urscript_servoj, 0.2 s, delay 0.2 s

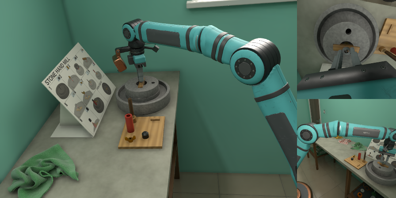R joints 23 28 65 0 86 -59, 867 -340 127, 0 0 -100, -58 81 0, 25. Camera 305 755 736, 38 -77 -51, -92 -38 -10
servoj([0.3993, 0.4907, 1.1378, -0.0006, 1.5064, -1.0219])
rq_move(197)

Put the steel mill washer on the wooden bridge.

servoj([0.4003, 0.4905, 1.1615, -0.0004, 1.4833, -1.0229])
rq_move(255)
